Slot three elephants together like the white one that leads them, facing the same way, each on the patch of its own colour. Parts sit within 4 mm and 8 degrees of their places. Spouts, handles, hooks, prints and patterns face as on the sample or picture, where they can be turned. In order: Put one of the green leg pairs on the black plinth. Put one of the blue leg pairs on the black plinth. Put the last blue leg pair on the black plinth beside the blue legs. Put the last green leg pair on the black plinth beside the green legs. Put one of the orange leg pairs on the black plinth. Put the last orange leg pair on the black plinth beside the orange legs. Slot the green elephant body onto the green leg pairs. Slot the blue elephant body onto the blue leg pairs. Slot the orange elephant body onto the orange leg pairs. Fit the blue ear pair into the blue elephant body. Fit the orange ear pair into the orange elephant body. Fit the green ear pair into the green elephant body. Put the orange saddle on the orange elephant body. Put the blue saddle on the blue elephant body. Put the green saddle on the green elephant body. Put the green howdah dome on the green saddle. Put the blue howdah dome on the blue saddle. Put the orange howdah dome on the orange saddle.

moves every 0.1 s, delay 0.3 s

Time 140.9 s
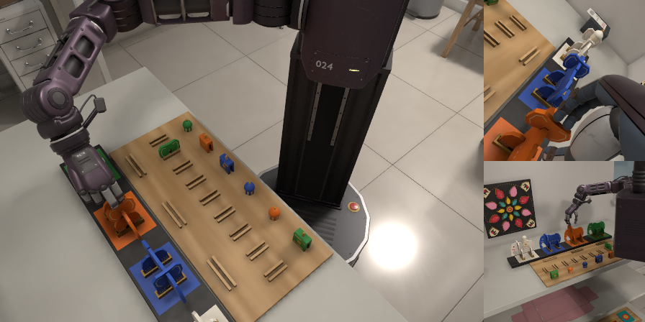C552 R437650347498600503564503423027t513520604i520559605m506559605r492533556l482533549e439596425

R500514501i499500500
R500514500
R500511501m499500501
R500509502
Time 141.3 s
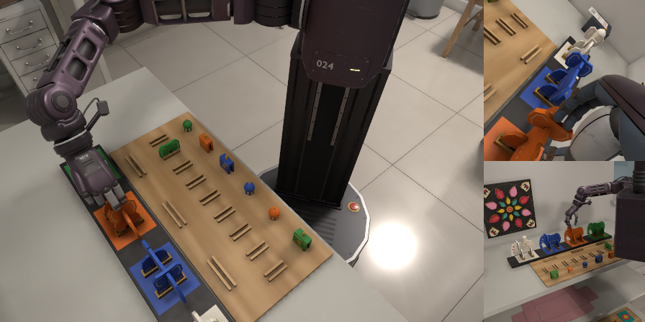C552 R437653347498600502564503423026t513520604i520558605m506558605r492534556l482533550e439597425

hold
Ri501501501m500501501
hold
hold
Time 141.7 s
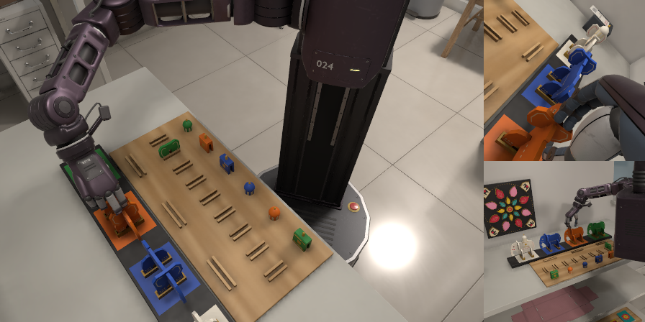C552 R437655347498600502564503423026t513520604i519558605m505558605r492534556l482533550e439598425

R501501501t500504499i500499500m500499500
R502496502500500501500t501514497i500494499m500494499r500500498l501500499
R504490508499500501500t502523492i499488496m500489496r500500497l501500498
R507485516498500502500t503525490i499487496m499487495
R511493531497500503500t499489503i501505501m500504502r500500501l500500501
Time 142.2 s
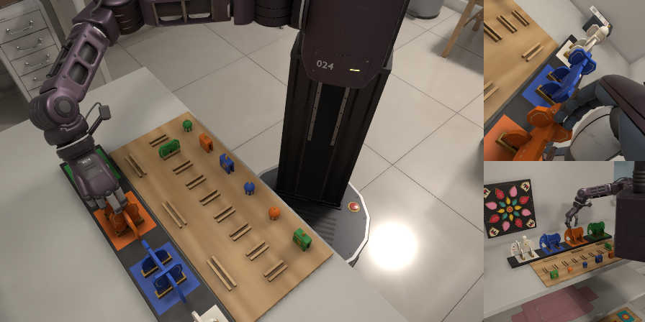C552 R437655348498600502564503423024t513522604i519558605m505558605r492534556l482533550e439598425

R514504543496500503500
R516513550495500503500i501507502
R517516551495500504500l500500501e512511559
R517517550495499504500e516514558
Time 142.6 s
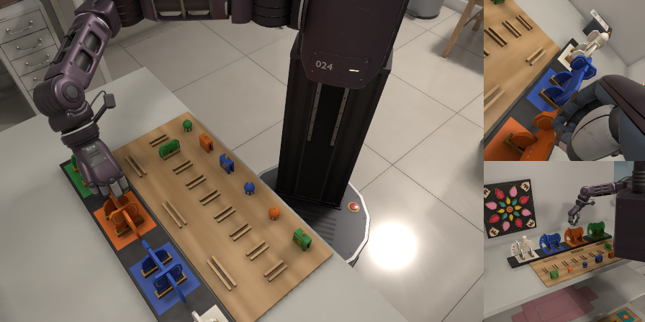C552 R440652356495600499564502423006t513534601i519552604m505551604r492533554l482533549e438598439

R517517550495499504500e521515557
R517517550495499504500
R517517549495500504500
R516519547495500503500
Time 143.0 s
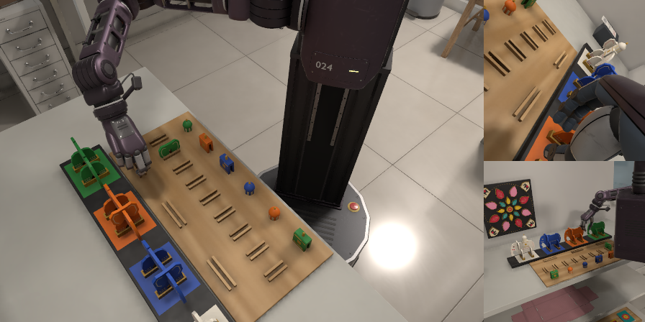C552 R445658375489599491564500423022t512522604i520557605m505556605r492534555l482533550e444603462

R514518543496500503500
R511519532497500503500e526507531
R507518520498500502500
R504512508
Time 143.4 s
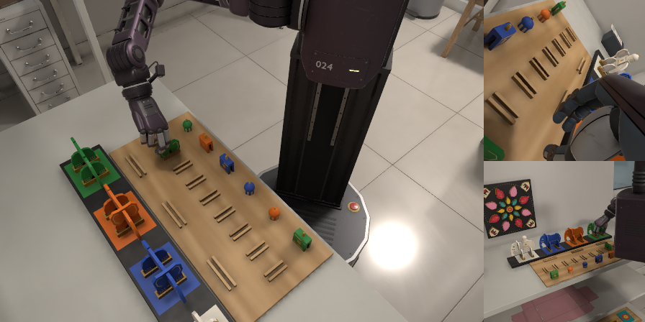C552 R451665394484597484564497423022t512522604i520557605m505556605r492534555l482533550e455606482

hold
hold
hold
hold
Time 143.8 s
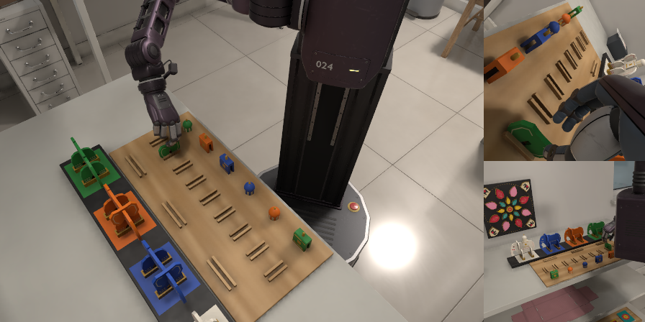C552 R453671402482596481564497423022t512522604i520557605m505556605r492534555l482533550e460608487

hold
R500500499
hold
R500500499
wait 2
R500508498t500505500i500495500m500495500
R500514498499499500500
R500516498t500505500i500495500m500494500
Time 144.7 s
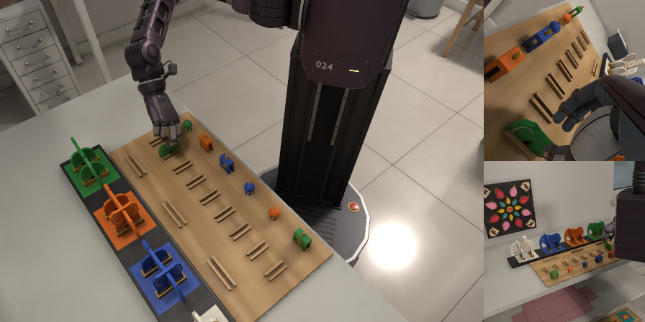C552 R453671402482597481564497423022t512522604i520557605m505556605r492534555l482533550e460607487

R501511499t500504500i500495500m500494500
R501507499t500504500i500495500m500494500
Rt500504500i500495500m500494500
Rt500504500i500495500m500494500
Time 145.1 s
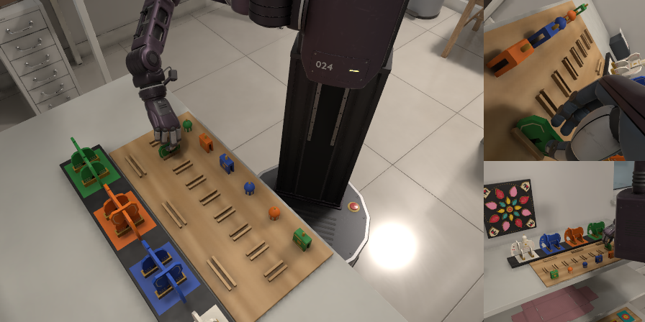C552 R453676402483596480565496424010t513527604i520551605m505550606r492534555l482533550e458609485

Rt500499500i500494500m500499499
Rt500504498i499499499m500497498
Rt501510497i499498498m500496497r500500499l500500499
Rt502515495i498497497m499494497r500500497l501500498
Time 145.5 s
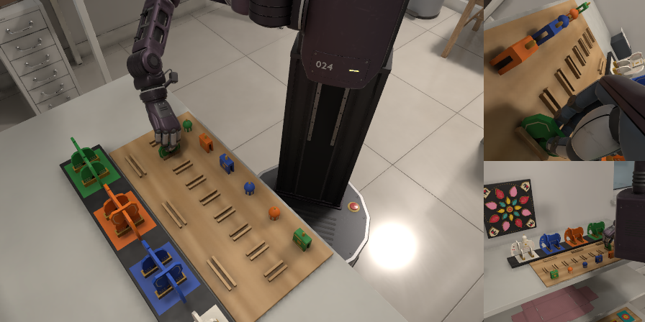C552 R453677402483596480565496424004t513529605i521545606m505545606r492534555l482533550e458609485

R500498499t501513496
R500490499i499495498l501500498
R498480497r500500498l500500498
R489470492r500500498
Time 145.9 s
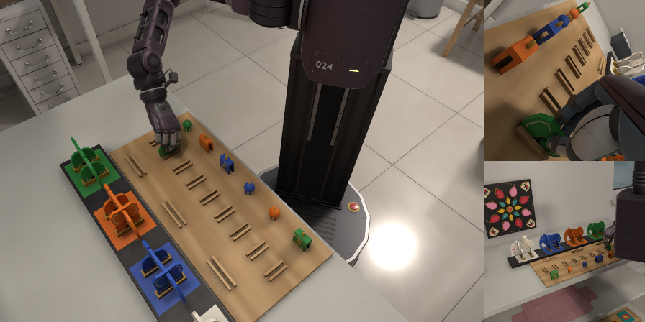C552 R453677402482596480565496424002t513531604i519546605m505545605r492533553l482533548e458609485

R479464486501501500500r500500498l500500498
R469463480e486498484
R464466476r500500498l500501498e481499476
R460468474e479498472
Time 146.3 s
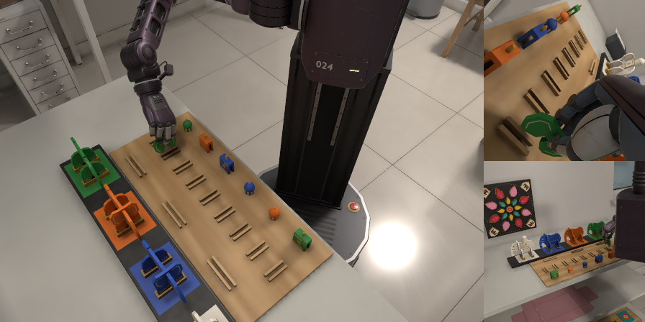C552 R448666399482596480564496424002t512531604i520546605m505545605r492533551l482533546e457607484

R460469474e478495468
R460470474500501500500r500501499l500501499e479492467
R460471474501501499500e480492464
R460476474
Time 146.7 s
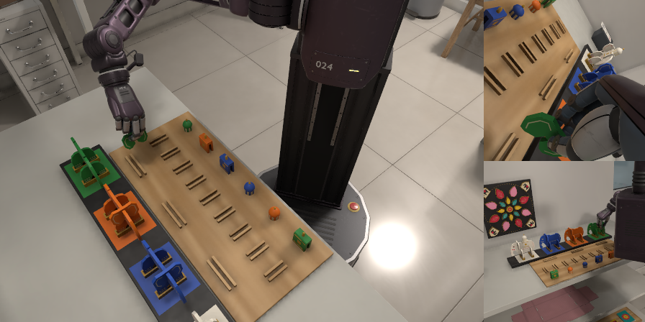C552 R433654389483597481564496423002t512531604i520546605m505545605r492533549l482534544e450606474

R462483475
R472498482r500501499l500500499
R483510489
R493511496
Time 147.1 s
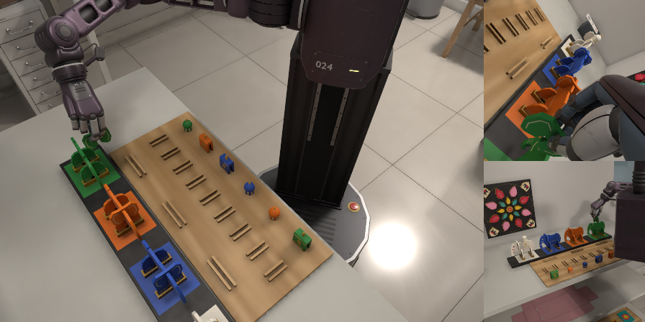C552 R418644379484597482564496423002t512531604i520546605m505545605r492534548l482535544e443602459

R498505499
Rr499501499
hold
hold
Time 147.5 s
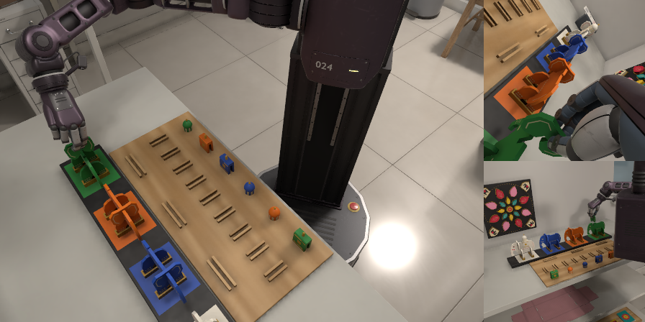C552 R413647377484597482564496423002t512531604i520546605m505545605r492535547l481535543e441601454

hold
hold
R502499500
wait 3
R502504500499498503500
R502508500498497505500
R502510500498497504500
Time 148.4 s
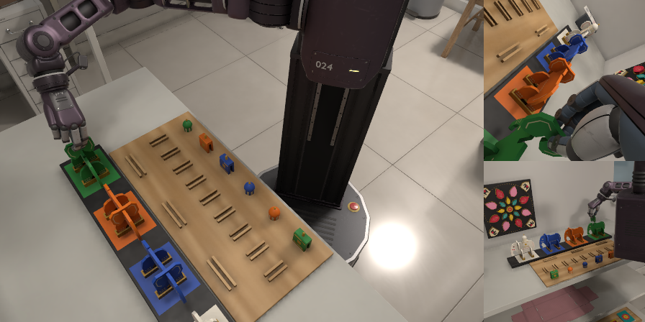C552 R413647377483597482564496423002t512531604i520546605m505545605r491536547l481535543e441601455

R501510500
R501511500
R501511500
R501510500
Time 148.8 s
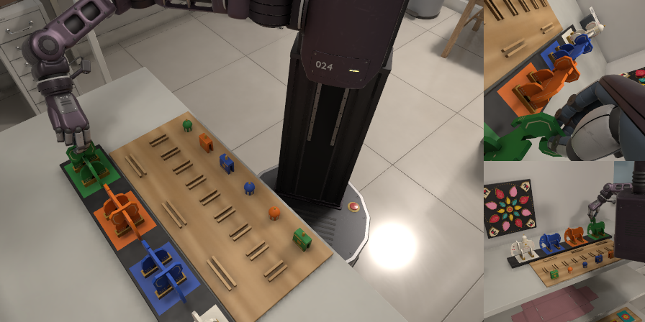C552 R413651377480596479566498425002t512531604i520546605m505545605r491536547l481535543e441601455

R501510500
R501508500
R501506500
hold
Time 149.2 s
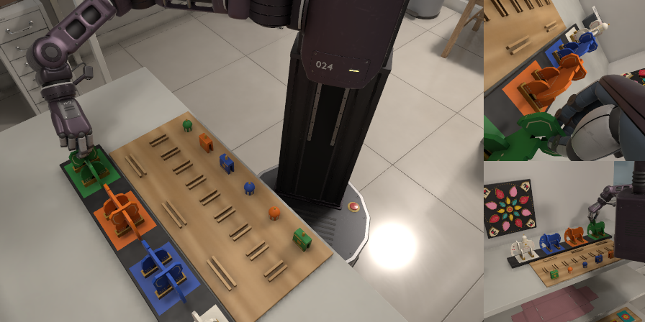C552 R413654377480596479566497425002t512531604i520546605m505545605r491536547l481535543e441601455

hold
hold
Rt500506498i499498499m500497498
R501500500t500501500i500500501m500499500
Rt500498500i500502500m500502500
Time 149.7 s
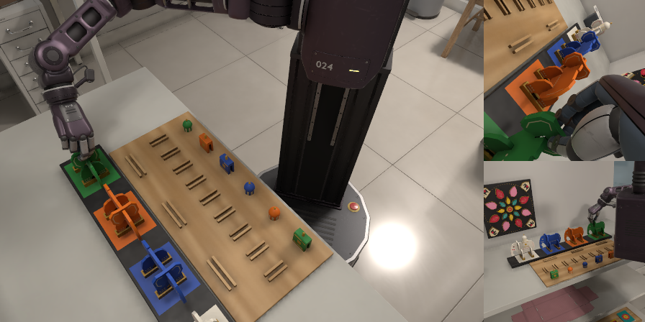C552 R413655377480596479566497425002t512531604i520546605m505545605r491536547l481535543e441601455

R501498499t500496500i500505500m500504500
R500491499505501497500t500490500i501512500m500513500r500500501l500500501
R499482499509502493500t501490500i500513500m500512500r500498505l501499504
R495483504513502490500t501494500i500508500r500499504l500499503
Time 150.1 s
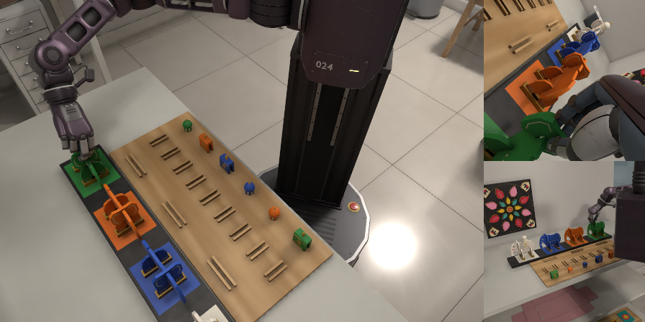C552 R413655377480596479566498425006t512529604i520547605m505547605r491536547l481535543e441601455

R491490508514502488500i500502500r501498503l501498503
R491497509513502490500r500499504l501499503
R494499506510502493500r500500504l501500503
hold
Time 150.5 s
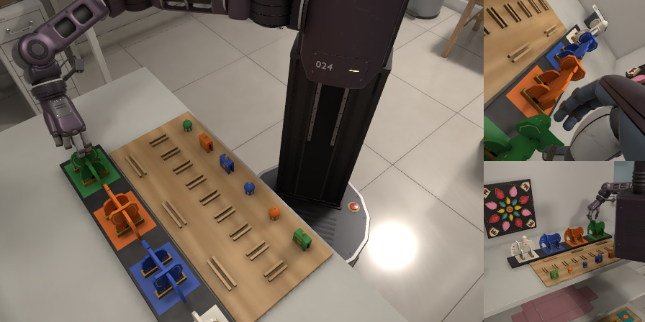C552 R411650379491599494564501424027t513520604i520559605m505559605r491534551l482533546e439599448

Rl500500502
R501500500500500500500r500500501
hold
hold
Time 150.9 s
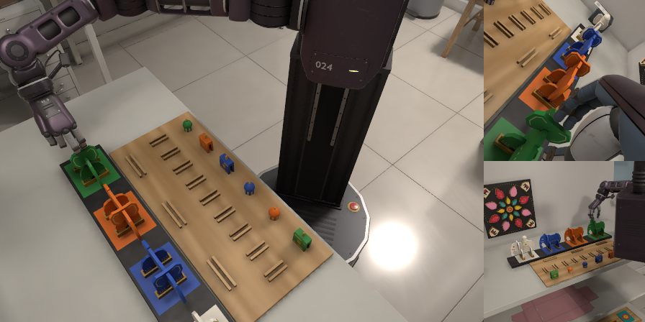C552 R410650381497600503563504423027t513520604i520558605m505559605r491534555l482533549e439598443

hold
R501501500
R500503501500499500500
R500507500
R501510500
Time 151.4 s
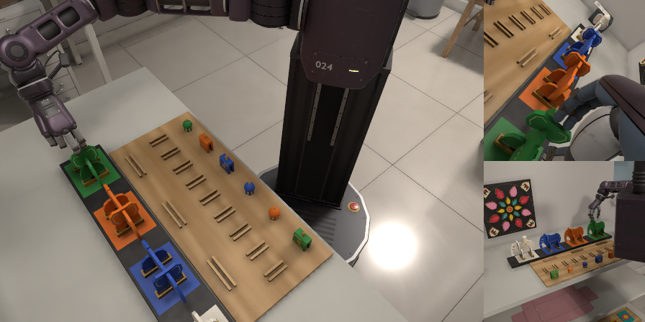C552 R410650380498600503563504423027t513520604i520558605m505559605r491534555l482533550e439598443

R501512500
R501512500i500501500m501500500
R500511501
R499512502i500503501
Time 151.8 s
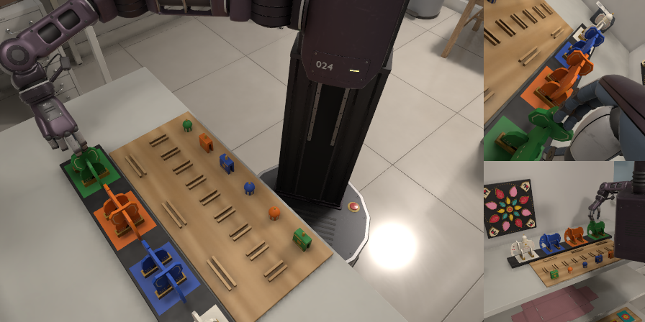C552 R410653380498600502564503423026t513520604i520557605m505558605r491534555l482533550e439599442

Rm500502501
Rm500504502
Ri500499500m500505502
R502502500i500499500m500505502
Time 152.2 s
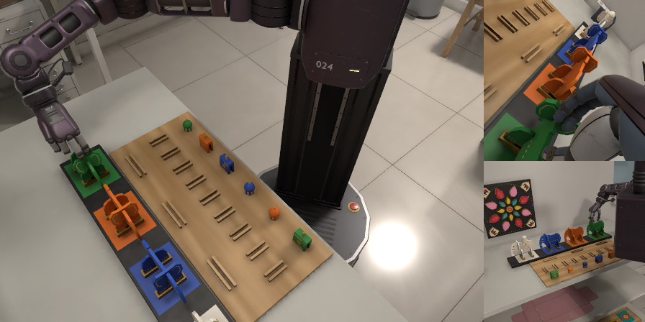C552 R409656381498600502564503423025t513520604i520559605m506556604r491534555l482533550e439599442

Rm500505502
Rm500505502
hold
Rm500504501
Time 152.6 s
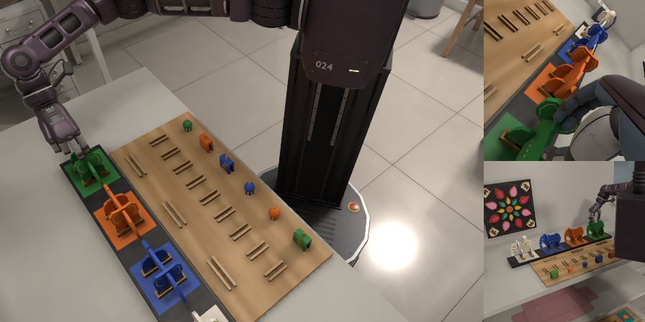C552 R409656381498600502564503423026t513520604i520559605m505558605r491534555l482533550e439599442

hold
R503500496
R506497491
hold
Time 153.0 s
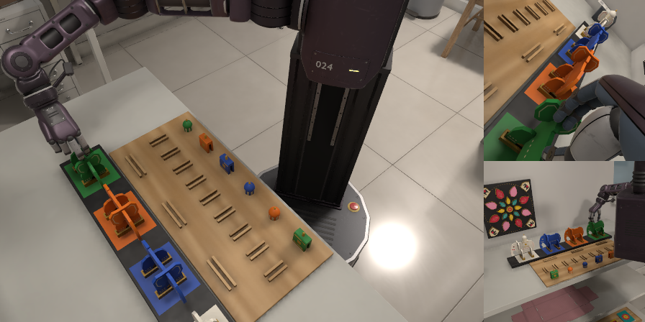C552 R410656381498600502564503423027t513520604i520558605m505560606r491534555l482533550e439599442

R503500497
R500503501
R500505502i500502500m501505501
R500505502
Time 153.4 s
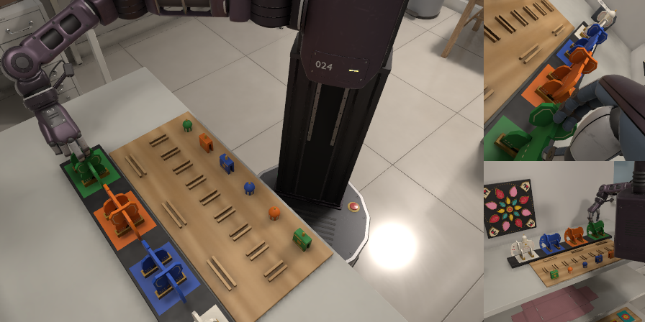C552 R410655379498600503564503423025t513520604i520557605m505558605r491534555l482533550e439599442

Ri500501500
hold
Rm500506502
hold
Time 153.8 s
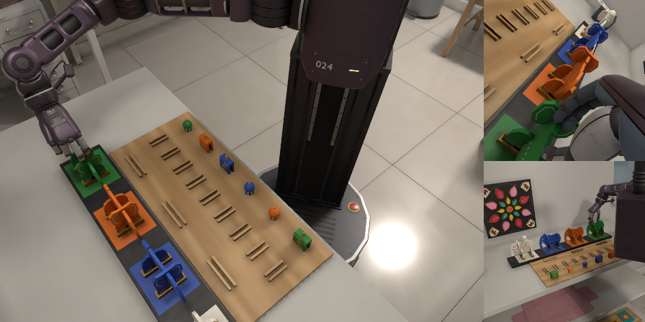C552 R410656380498600502564503423026t513520604i520559605m506558605r491534555l482533550e439599442

R502501498
R506501493
R508500490
R507501491m500508502
R505503494
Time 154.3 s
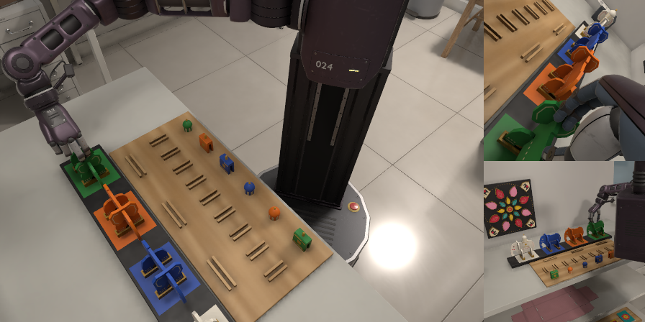C552 R410656380498600502564503423025t513520604i520558605m505556605r491534555l482533550e439599442

R503506497i501505501m501511503
R502507498i501507502m501513504
R502506498i501508502m501514504
Ri501509502m501515504
